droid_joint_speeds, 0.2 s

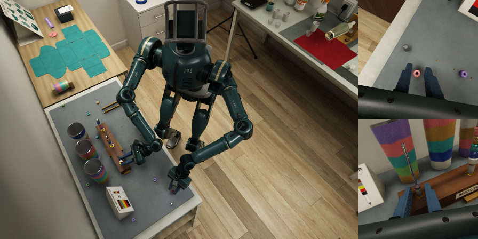R joints 85 -5 -122 65 -142 99 128, 606 -94 73, 66 -67 -33, -71 -70 -1, 26. L joints 88 43 -104 84 -107 48 35, 620 220 59, 48 -14 -86, -27 -96 1, 26. Torso joints 359. Base. Camera 921 413 1287, -48 -24 -84, -44 90 -1

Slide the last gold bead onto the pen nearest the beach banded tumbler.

[0.00, 0.00, 0.00, 0.00, 0.00, 0.00, 0.00, 0.76, 0.00, 0.00, 0.00, 0.00, 0.00, 0.00, 0.00, 0.77, 0.000, 0.000, 0.000, 0.00]
